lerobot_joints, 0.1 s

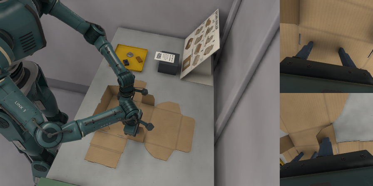R joints 46 23 -55 71 54 -72 47, 557 -124 58, 18 24 -95, -18 -95 -27, 0. L joints 52 8 -75 64 49 -77 44, 503 24 16, 10 -2 -100, -18 -98 0, 80. Torso joints 494. Base. Camera 552 -803 1016, 0 69 -72, 99 9 8
{"right_j1.pos": 46.3, "right_j2.pos": 23.4, "right_j3.pos": -55.1, "right_j4.pos": 71.4, "right_j5.pos": 53.6, "right_j6.pos": -72.0, "right_j7.pos": 47.2, "right_grip.pos": 0, "left_j1.pos": 51.9, "left_j2.pos": 8.2, "left_j3.pos": -74.9, "left_j4.pos": 63.7, "left_j5.pos": 48.6, "left_j6.pos": -76.7, "left_j7.pos": 44.1, "left_grip.pos": 73, "t1.pos": 494.1, "forward.pos": 0.0, "left.pos": 0.0, "turn_left.pos": 0.0}

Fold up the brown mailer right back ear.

{"right_j1.pos": 46.6, "right_j2.pos": 19.8, "right_j3.pos": -56.7, "right_j4.pos": 67.3, "right_j5.pos": 50.2, "right_j6.pos": -70.1, "right_j7.pos": 48.4, "right_grip.pos": 0, "left_j1.pos": 51.4, "left_j2.pos": 7.8, "left_j3.pos": -75.2, "left_j4.pos": 62.4, "left_j5.pos": 48.5, "left_j6.pos": -75.6, "left_j7.pos": 43.3, "left_grip.pos": 73, "t1.pos": 493.6, "forward.pos": 0.1, "left.pos": -0.1, "turn_left.pos": 0.0}
